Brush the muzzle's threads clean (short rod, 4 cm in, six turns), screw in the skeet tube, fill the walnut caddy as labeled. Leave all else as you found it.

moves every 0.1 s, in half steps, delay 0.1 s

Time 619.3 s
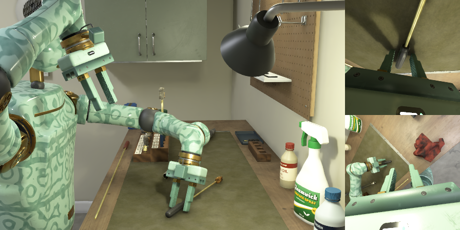C511 R459537455537593500447521418033e422518391 L497623503476590464583500445019e473574586

hold
hold
hold
L500492500
L500476500498498501500
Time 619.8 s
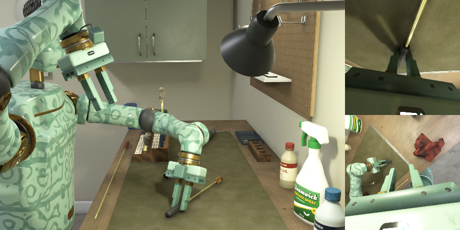C511 R459537455537593500447521418033e422518391 L497623503476590464583500445019e474574586

L495448504498496507500
L486426511495492514500
L471408524493488520500e497480537
L459398538491486524500e492484553
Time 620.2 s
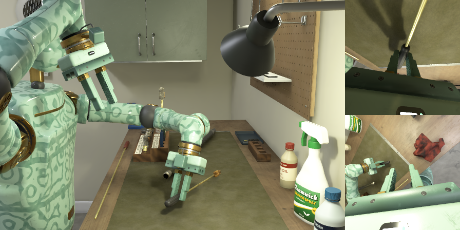C511 R459537454537593500447521418033e422518391 L494608505471586459586505450019e474569591

L450396550491486524500
L444398556491486524500
L442404563491486524500
L443410564489488523500
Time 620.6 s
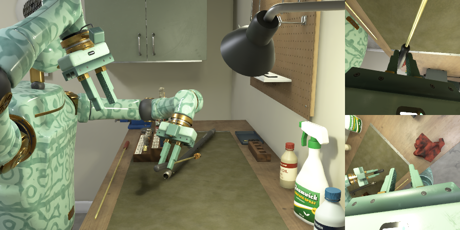C511 R459537454537593500447521418033e422518391 L483586517462577449590517459019e469566606

L443412567491488522500
L442414570491488522500
L443416574491486522500
L443418577491486522500
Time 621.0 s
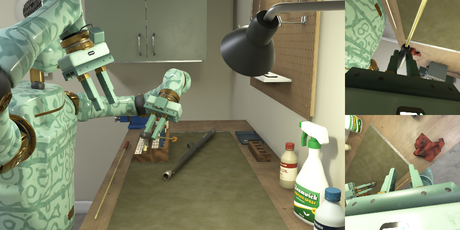C511 R459537454537593500447521418033e422518391 L471568532457567439590528467019e461565621

L444420579491486522500
L445422581489484523500
L446424585490482527500
L447426587488480531500
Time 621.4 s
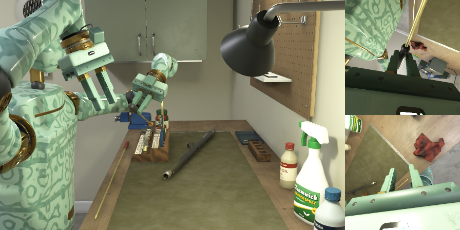C511 R459537455537593500447521418033e422518391 L459551550456555429588541476019e447563635

L450426590487476537500
L454428592485474541500
L457432594483472548500
L462436593481470551500
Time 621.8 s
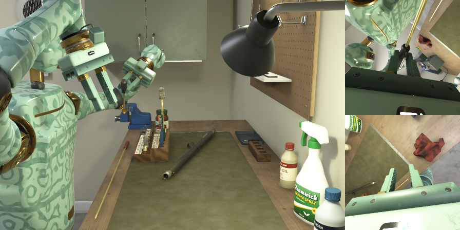C511 R459537455537593500447521418033e422518391 L450538567458537417579560486019e424561648

L468444588481468551500
L474452582481468551500
L480458580481468554500
L486464578482468556500
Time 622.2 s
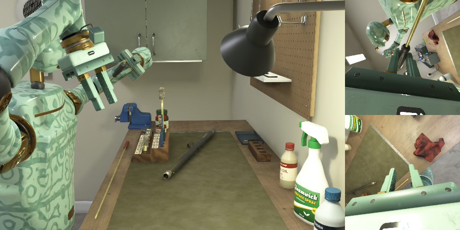C511 R459537455537593500447521418033e422518391 L443526587472505404550586490020e391547652

L492470576482468556500
L497476577480468557500
L500482577481468559500
L503486578483468558500
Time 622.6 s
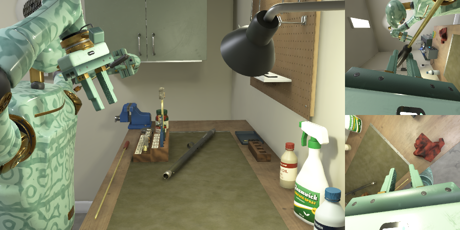C511 R459537455537593500447521418033e422518391 L442521602494485401521597484020e372537645

L507494577482470556500
L512500576482470556500
L518508574481470554500
L522514573481470554500
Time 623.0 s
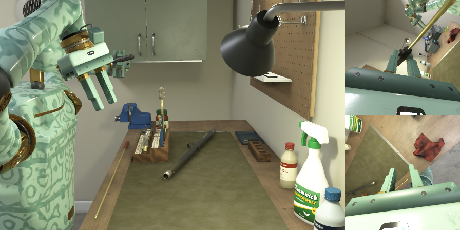C511 R459537455537593500447521418033e422518391 L445520620530473408486594468022e364528638

L526522573480470557500
L531528572480470557500
L537538570481468554500
L542546566481468551500
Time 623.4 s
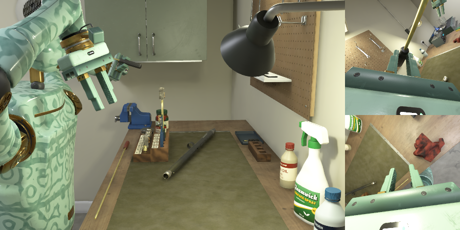C511 R459537455537593500447521418033e422518391 L451526636560478423460576448019e366517633

L546556563481466551500
L550562560481466551500
L553570558481466551500e575454487
L555580554481466551500
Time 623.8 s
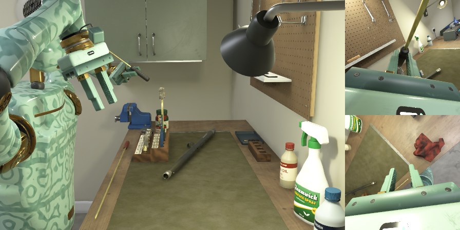C511 R459537455537593500447521418033e422518391 L462540650582495443452548427019e379507630

L560592550481464551500
L563602548481466551500
L561608542484468549500
L558614534485470546500e603506501
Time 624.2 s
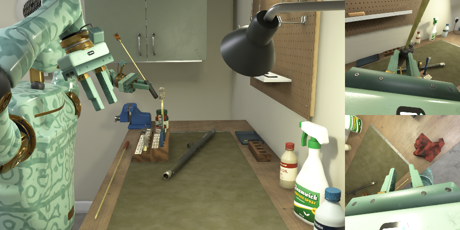C511 R459537455537593499447521418033e422518391 L474561660590521463459519411019e398504630

L552620526487472542500e600518503
L543620518489476536500e584530510
L524606509492484526500e556536516
L510586503496490515500e530534520
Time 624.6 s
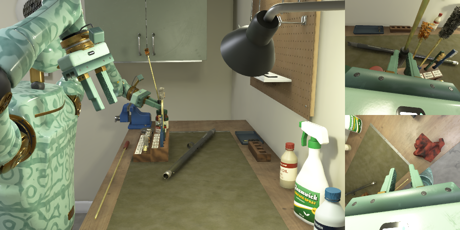C511 R460537455537593500447521418033e422518391 L483585665587541475472501404019e416509632

L502550499e514522515
L499516498
hold
hold
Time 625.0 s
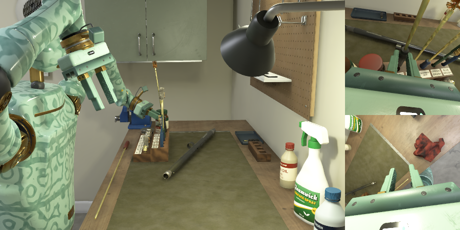C511 R459537455537593500447521418033e422518391 L483592665587544477474500403019e418512634

L501508502502500499500
L501516504504500499500
L501518504
L501518502502500499500
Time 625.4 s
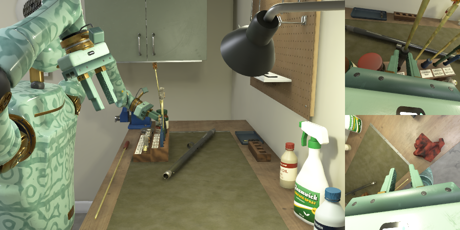C511 R459537455537593500447521418033e422518391 L484594666587544477474502403019e417514636

L500516500
L499520498
L500520500
hold
